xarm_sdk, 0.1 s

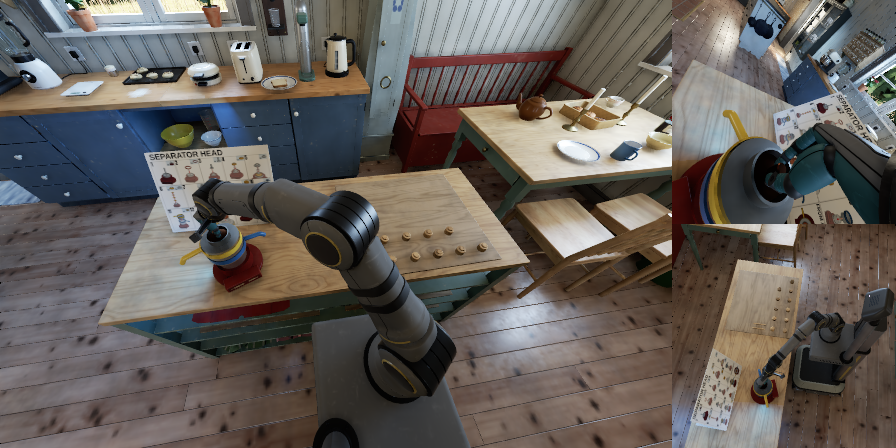R 442 438 199, 0 -1 -100, 66 75 -1, 4, tips 14 26 105, 14 49 105, 5 37 55. Base. Head -8 52. Camera 14 149 724, 61 -9 -79, -15 -99 0
arm.set_servo_cartesian([441.5, 438.0, 199.3, -179.6, 0.0, 138.5])
arm.set_gripper_position(44)
arm.move_thumb(14.5, 26.2, 104.6)
arm.move_index(13.5, 48.9, 105.5)
arm.move_middle(5.5, 37.0, 54.5)
base.move(0.0, 0.0, 0.0)
head.move(-8.5, 52.0)

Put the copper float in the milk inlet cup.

arm.set_servo_cartesian([441.6, 438.0, 199.4, -179.7, 0.0, 138.5])
arm.set_gripper_position(85)
arm.move_thumb(14.4, 23.4, 104.9)
arm.move_index(12.9, 52.1, 105.7)
arm.move_middle(5.4, 37.0, 54.3)
base.move(0.0, 0.2, 0.0)
